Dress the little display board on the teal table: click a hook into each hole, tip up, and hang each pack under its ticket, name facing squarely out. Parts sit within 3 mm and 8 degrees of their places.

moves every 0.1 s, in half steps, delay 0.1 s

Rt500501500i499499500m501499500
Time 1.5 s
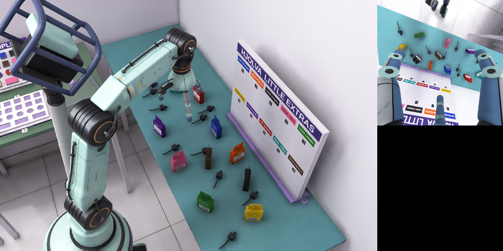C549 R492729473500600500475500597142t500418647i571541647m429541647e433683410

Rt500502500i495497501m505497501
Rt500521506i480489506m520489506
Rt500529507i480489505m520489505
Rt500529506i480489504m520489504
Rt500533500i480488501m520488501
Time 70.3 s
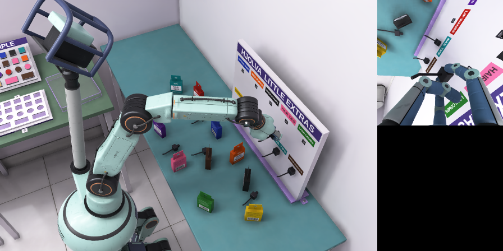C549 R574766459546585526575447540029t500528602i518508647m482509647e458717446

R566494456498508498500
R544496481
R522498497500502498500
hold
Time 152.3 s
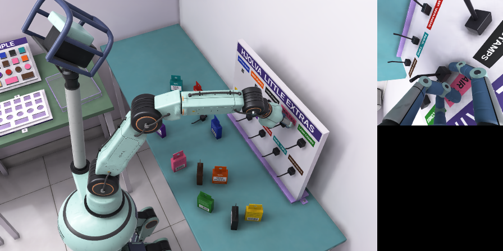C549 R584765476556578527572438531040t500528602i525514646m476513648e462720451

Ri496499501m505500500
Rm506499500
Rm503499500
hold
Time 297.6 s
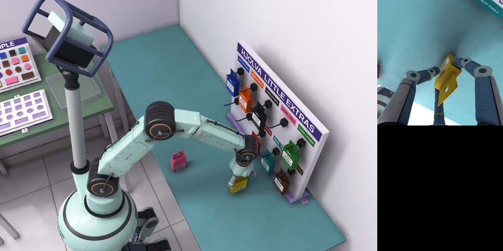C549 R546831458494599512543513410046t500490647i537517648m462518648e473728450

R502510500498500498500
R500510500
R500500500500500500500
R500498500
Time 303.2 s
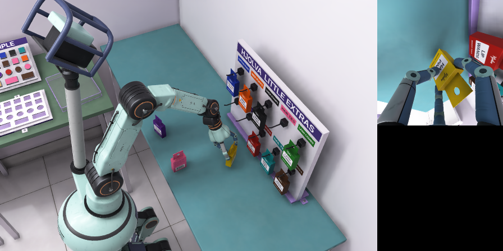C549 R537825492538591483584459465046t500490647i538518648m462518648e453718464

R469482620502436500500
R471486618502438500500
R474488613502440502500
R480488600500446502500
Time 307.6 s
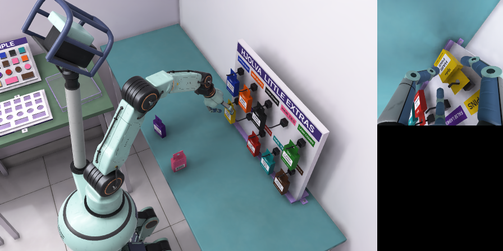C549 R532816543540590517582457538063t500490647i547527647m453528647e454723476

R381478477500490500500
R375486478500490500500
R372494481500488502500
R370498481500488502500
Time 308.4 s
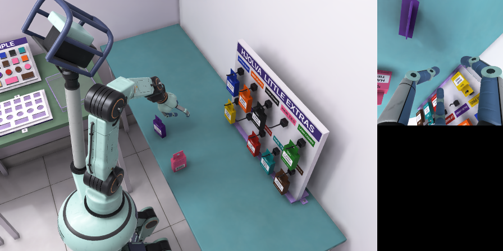C549 R478812535538589524574455550063t500490647i547527647m453528647e430708452

R382518483500486502500
R401526486500488502500
R436532491500490502500
R471532496
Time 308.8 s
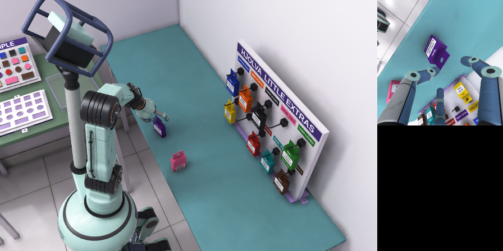C549 R455816531536589528569454556063t500490647i547527647m453528647e427707445

R492520499
hold
hold
hold
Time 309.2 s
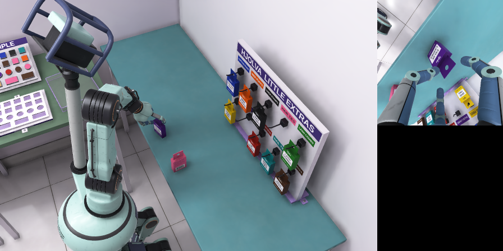C549 R453819531535589529568455557063t500490647i547527647m453528647e428707446

hold
R501512504500498500500
R503524508
R505532509
R505536507
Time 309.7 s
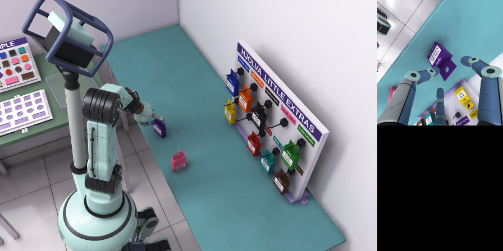C549 R454822532534589529568455558063t500490647i547527647m453528647e428707449

R503538504
R500536502
R500534502
R500532500
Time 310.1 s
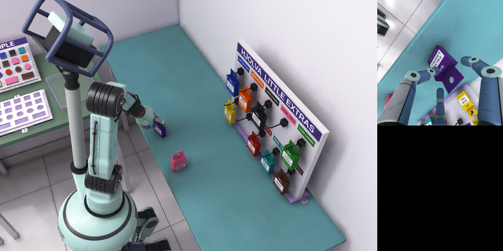C549 R454829533534589529568455558063t500490647i547527647m453528647e430708457

R500526500
R500518500
hold
hold
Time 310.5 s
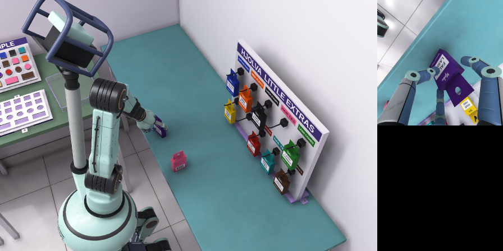C549 R454835533534589529568455558063t500490647i547527647m453528647e431710462

R500500500
hold
Ri492496500m508495500
Ri484491500m516490500
Ri485492500
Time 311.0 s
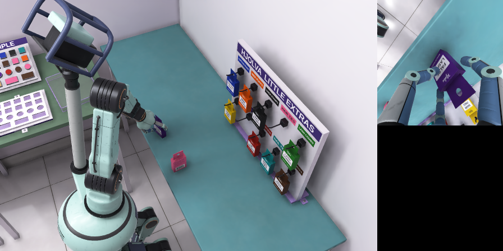C549 R454836533534589529568455558061t500490647i546526647m454527647e431710463

Ri489494499
Ri484493498m515494498
Rm516494497
Ri484495498
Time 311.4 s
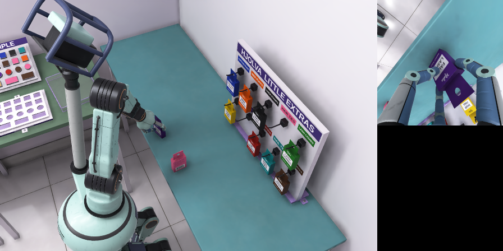C549 R454836533535589529568455558048t500490647i538520647m462520648e431710463

hold
hold
Rm516496498
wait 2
R502494500
R508486497500502500500
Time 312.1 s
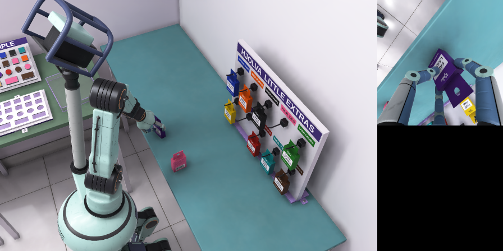C549 R454835533535589530568455558047t500490647i538519648m462519648e431710462

R525478494500506500500
R545470491500508500500
R575462485500510500500
R598458479500510500500
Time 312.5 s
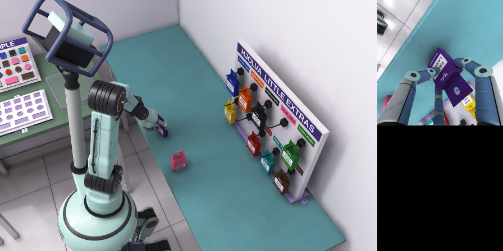C549 R460831532535589528570455556046t500490647i538517648m462517648e431709458

R612460475500508500500
R618462475500508498500
R620468474500508498500
R622474474498508498500
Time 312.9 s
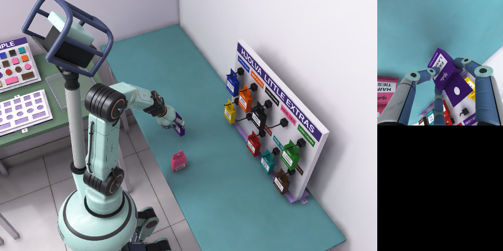C549 R483822527537589526573455551046t500490647i538517648m462517648e431708452

R623480474498508498500
R623486474500508498500
R623496474500508498500
R622500474500510498500
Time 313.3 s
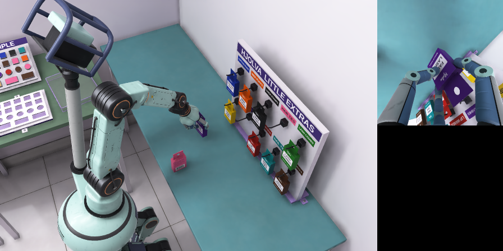C549 R509818521538589524576455546046t500490647i538517648m462517648e436710456

R618504477500510498500
R605506483498510498500
R577506491498510498500
R547504501500508498500
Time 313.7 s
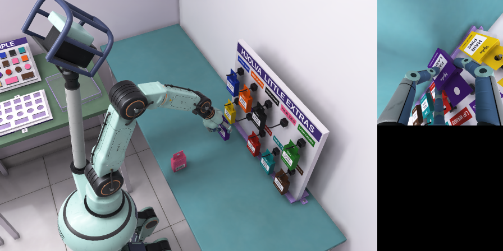C549 R532818516540589521579455542046t500490647i538517648m462517648e448715462

R519502503
R504500501
hold
R500500500
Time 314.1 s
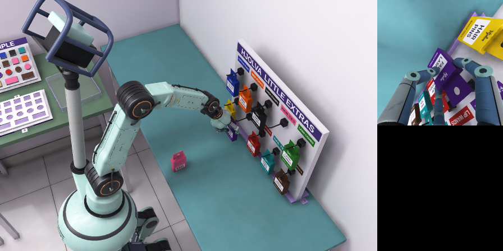C549 R541819516541589519581455538046t500490647i538517648m462517648e452717464

hold
hold
hold
R507502505
R515506508502498498500
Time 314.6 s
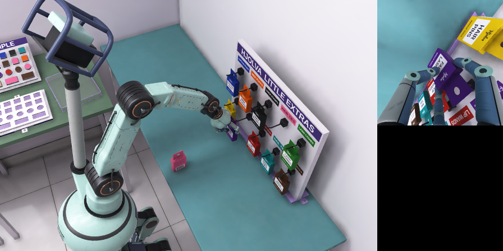C549 R541819516541589519581455538046t500490647i538517648m462517648e452717464

R520510511
R522510511
R522510511
R522508509500500498500
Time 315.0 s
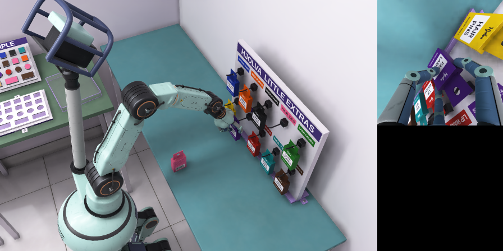C549 R545821518542589520580454539046t500490647i538517648m462517648e455719465

R524506511
R524502511
R522502511
R520500509
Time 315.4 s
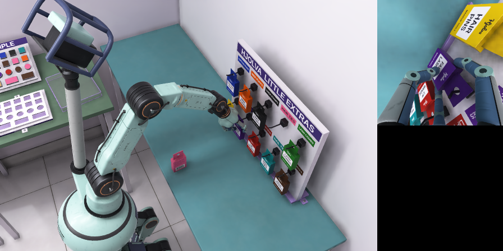C549 R550822520542588520579453539046t500490647i538517648m462517648e459722468

R511504504
R504508501
hold
hold
